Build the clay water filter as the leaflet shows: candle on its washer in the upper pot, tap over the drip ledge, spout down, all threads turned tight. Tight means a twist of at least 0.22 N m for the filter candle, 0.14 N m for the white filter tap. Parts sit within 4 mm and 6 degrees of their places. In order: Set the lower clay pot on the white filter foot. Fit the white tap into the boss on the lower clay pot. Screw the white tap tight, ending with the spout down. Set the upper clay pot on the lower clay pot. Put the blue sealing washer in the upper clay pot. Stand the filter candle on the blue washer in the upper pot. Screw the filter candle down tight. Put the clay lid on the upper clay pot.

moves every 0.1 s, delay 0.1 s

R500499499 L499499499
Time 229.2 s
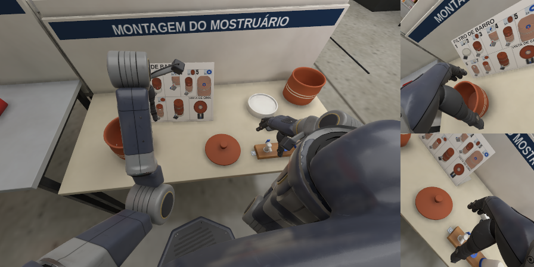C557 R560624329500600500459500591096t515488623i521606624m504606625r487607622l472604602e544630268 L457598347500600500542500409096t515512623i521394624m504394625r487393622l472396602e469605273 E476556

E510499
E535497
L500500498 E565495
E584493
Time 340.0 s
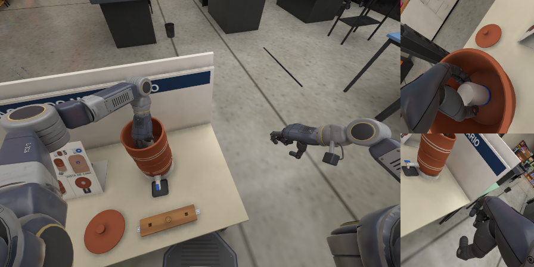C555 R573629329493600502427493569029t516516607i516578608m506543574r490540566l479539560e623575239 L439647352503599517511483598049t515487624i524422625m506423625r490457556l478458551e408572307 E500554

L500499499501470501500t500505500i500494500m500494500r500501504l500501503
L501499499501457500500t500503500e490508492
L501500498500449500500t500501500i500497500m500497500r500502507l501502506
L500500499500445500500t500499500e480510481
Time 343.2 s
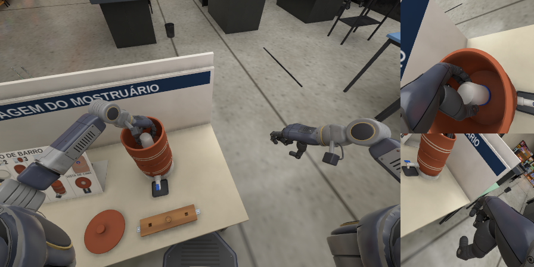C555 R573629329493600502427493569029t516516607i516578608m506543574r490540566l479539560e623576239 L439648353488598488432482429045t515485624i525425625m506425625r490460561l479460555e390597274 E500554

L499502496499555500500
L499502496499556500500e513484533
L498502496499556500500r499499498l500499498e516482535
L497502497499556501500e520483535
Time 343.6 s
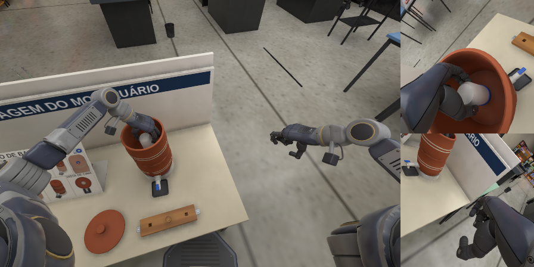C555 R573629329493600502428493569029t516516607i516578608m506543574r490540566l479539560e623576239 L439648352483598501402483503045t514485624i525425625m506425625r491460558l479460553e394590286 E500554

L497502497499557501500
L497502497499557501500m499516496r500498499l500499499
L496502498500556501500e522484526
L496502498500555501500e519484522
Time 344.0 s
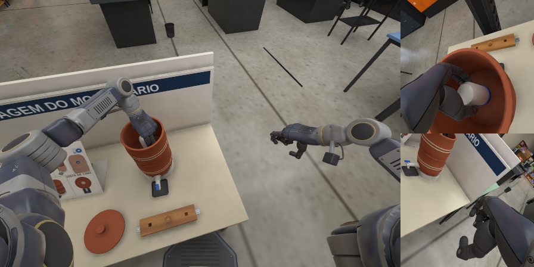C555 R573628329493600502428493569029t516516607i516578608m506543574r490540566l479539560e623575239 L439648352489598514438482576045t514485624i525425625m506425625r490459557l478459551e402584299 E500554

L496502499499549501500e516488516
L497502500499540501500e512491511
L498501500500524501500
hold
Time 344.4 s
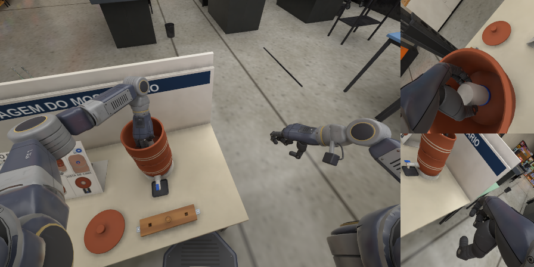C555 R573629329493600502428493569029t516516607i516578608m506543574r490540566l479539560e623575239 L439648352501599517504483598045t514485624i525425625m506425625r490458556l478459551e408578305 E500554

hold
L499500499t502476495i498513498m500512497
L499499499t500492499i499504499m500504499
L499498500t500501500i500499500m500499500
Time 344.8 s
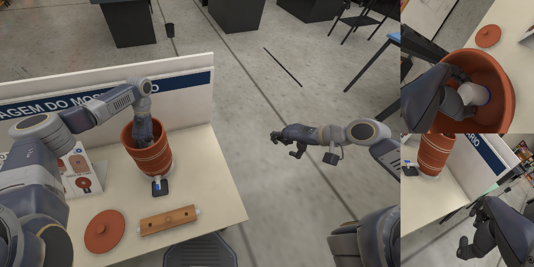C555 R573629329493600502427493569029t516516607i516578608m506543574r490540566l479539560e623576239 L439648352502599517512483598045t514485624i525425625m506425625r490458556l478459551e408577306 E500554

L499498500500497500500t500502500i500498500m500498500
L500498499501483500500t500503500i500497500m500497500
L500499499501468500500t500504500i500497500m500497500
L501500499500456500500t501505500i500494500m500494500r500500503l500500503e491509490
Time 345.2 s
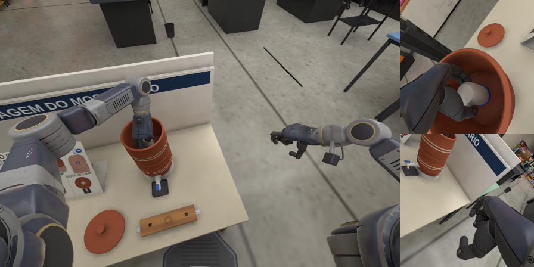C555 R573629328493600502427493569029t516516607i516578608m506543574r490540566l479539560e623575239 L439647352500598517501483598051t513487624i525422625m506421625r490458556l478459551e407578305 E500554

L501500499500448500500t501503500i499496500m500496500r500501504l500501503
L501499499500445500500t501501500r500502507l501502506
L501499500500444500500t501499500l500501503e480513476
L500499500501444500500r500500504
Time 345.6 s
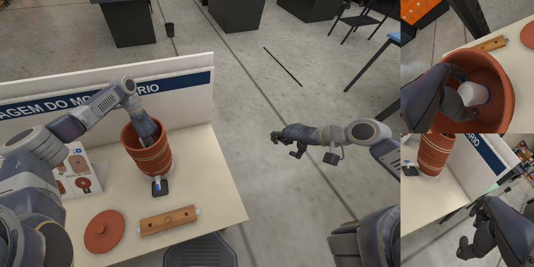C555 R573628328493600502427493569029t516516607i516578608m506543574r490540566l479539560e623575238 L439647352488598513433482572059t514491624i524417625m506416625r490459560l478460554e402584298 E500554

L500500500501445500500r500500502l500500502
L500500500500445500500r500500502e484516469
L500499501500445500500
L500500501501446500500r500500501l500500502e489512471
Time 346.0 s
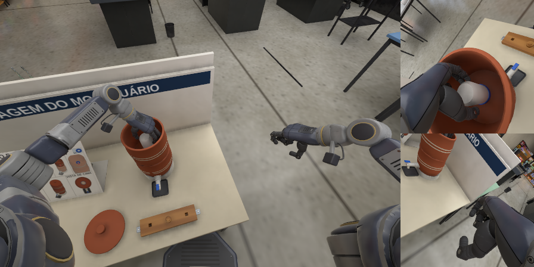C555 R573628328493600502427493569029t516516607i516578608m506543574r490540566l479539560e624575239 L439647352482598499402482498058t515490624i524417625m506416625r490460565l478460557e393590285 E500554

L499500500501447500500r500500501
L499499499500447499500e503522477
L499499500500447499500l501501501
L498500500500446500500
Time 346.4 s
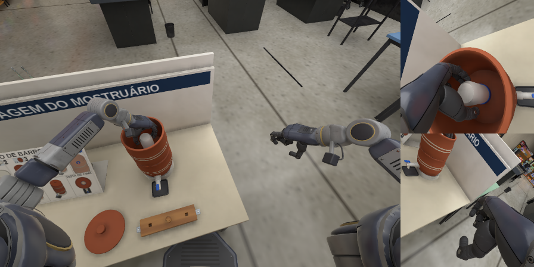C555 R573629329493600502427493569029t516516607i516578608m506543574r490540566l479539560e623576239 L439648352488598487435482427058t515490624i524417625m506416625r490460566l478460559e391598273 E500554

L498500500500445500500
L498500500500444500500
L498500499500444501500t500497500i500503500m501502500
L498500498500450501500t500495500i500505500m501505500
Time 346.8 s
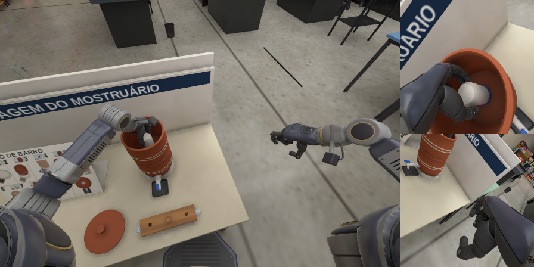C555 R573629329493600502427493569029t516516607i516578608m506543574r490540566l479539560e623576239 L439647353502598483510483402058t515490624i524417625m506416625r490460566l479461560e398607271 E500554

L498500498500458501500i500505500e519506517
L498501498499473501500t500501500i500505500m500505500
L499501498499491500500t501501500i500505500m500505500
L499501499499512500500i500505500m500505500
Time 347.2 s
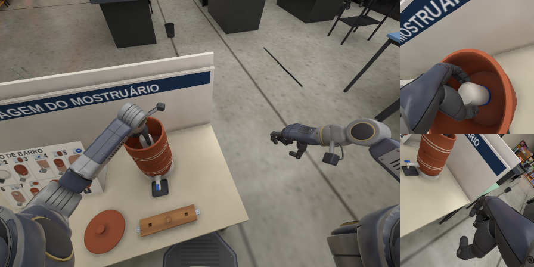C555 R573629329493600502427493569029t516516607i516578608m506543574r490540566l479539560e623575239 L439647353511599487565483426051t514487624i524422625m507421625r490460566l479461560e405610276 E500554

L500501499500530500500t500497500i500501500m500501500e486495490
L502501499500543500500t501484498i499506499m500505498r500500498l500499498
L502502498499551500500t501472495i499511498m499510497r500500497l501500497e478487488
L502502498499555500500t502468493i499515497m499514496
